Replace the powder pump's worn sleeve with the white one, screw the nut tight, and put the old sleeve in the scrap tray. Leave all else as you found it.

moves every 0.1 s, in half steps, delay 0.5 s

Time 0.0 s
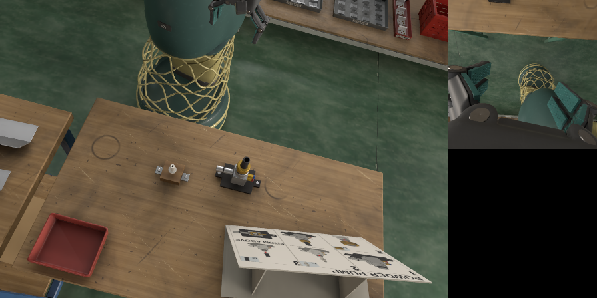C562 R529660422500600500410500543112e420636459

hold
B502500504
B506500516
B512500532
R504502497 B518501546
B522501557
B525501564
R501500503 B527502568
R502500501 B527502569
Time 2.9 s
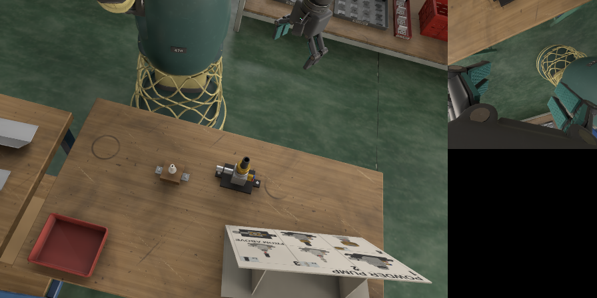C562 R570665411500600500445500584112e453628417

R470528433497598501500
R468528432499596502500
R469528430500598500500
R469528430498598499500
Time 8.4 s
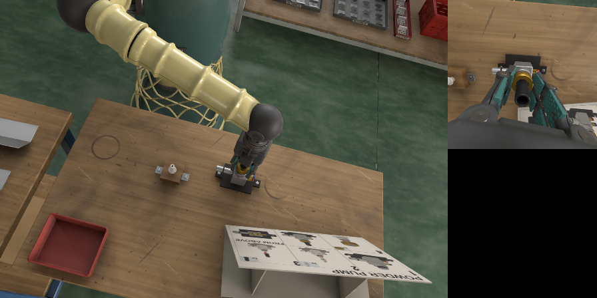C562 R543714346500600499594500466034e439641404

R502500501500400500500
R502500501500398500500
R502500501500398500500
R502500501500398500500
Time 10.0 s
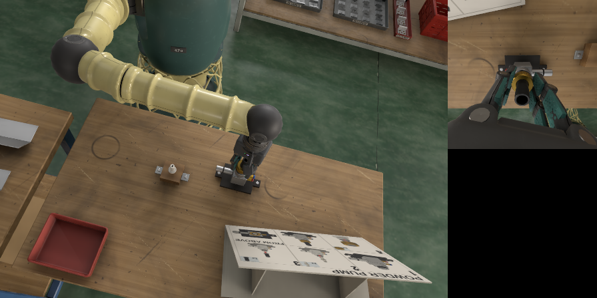C562 R543714346500600499409500541034e432669390

R501500503500470500500
hold
hold
R502500501500500500517
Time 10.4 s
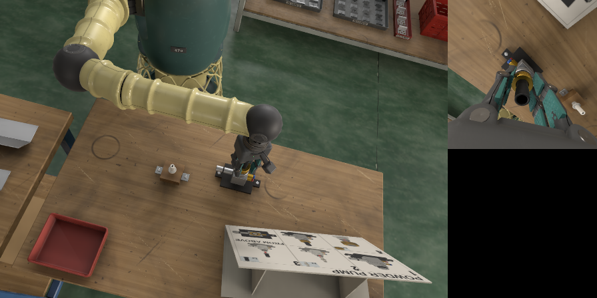C562 R543714346500600500406500465034e432674388

hold
hold
hold
R499500502500514500500
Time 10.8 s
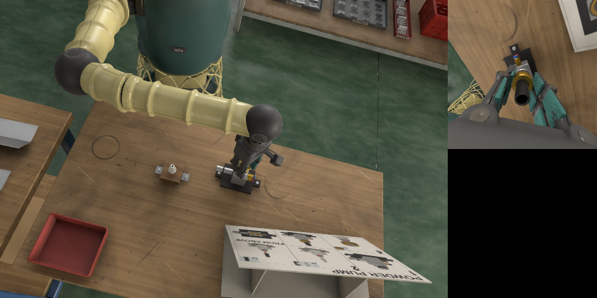C562 R543714346500600500423500436034e432676387

R499500502500552500500
R500500500500586500500
R500498500500598500500
R500498500500600500500
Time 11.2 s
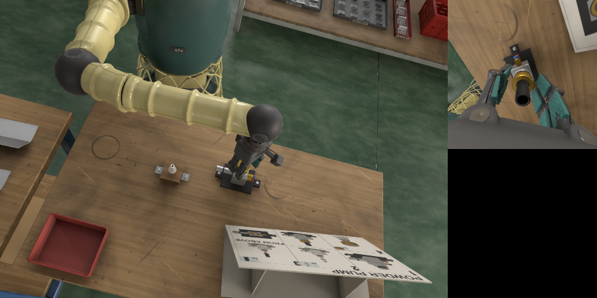C562 R543714346500600500423500436051e432676387

R500498500500602500500
R500500500500604500500
R500500500500604500500
R500500500500604500500
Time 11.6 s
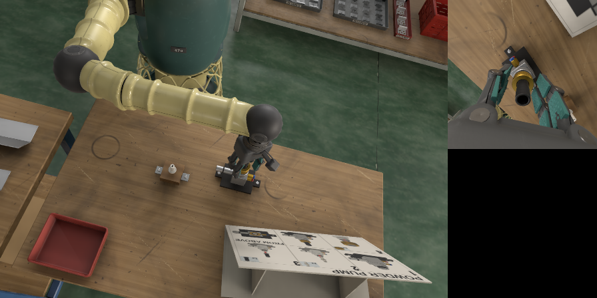C562 R543714346500600500405500468051e432674388

R500498500500604500500
R500498500501606498500
R498500499500606500500
R500500500500606500500
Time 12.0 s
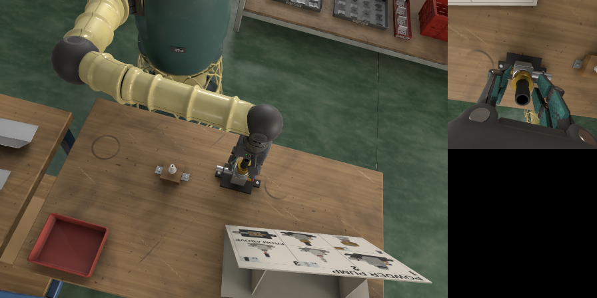C562 R543714346500600499410500544051e432668390

R502500501500604500500
R500498500500604500500
R498498499500604500500
R500500500500604500500
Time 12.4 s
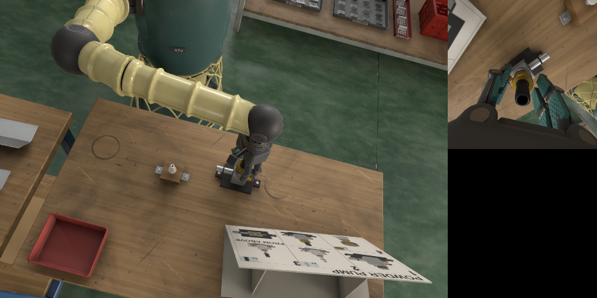C562 R543714346500600500469500595051e433662393

R499500502500606500500
R500500500500606500500
R500498500500604500500
R500498500500604500500
